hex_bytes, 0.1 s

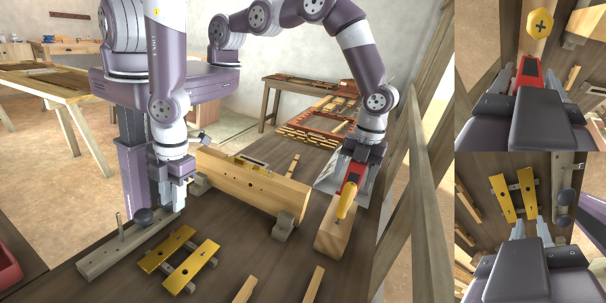R -98 352 426, 0 100 -1, -82 0 57, 28. L 370 339 546, 1 100 -1, -83 1 56, 68. Base. Camera 504, 3 45 89, 100 -7 0

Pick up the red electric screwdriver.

800800800800800800B44800800800800800800B4A800800800
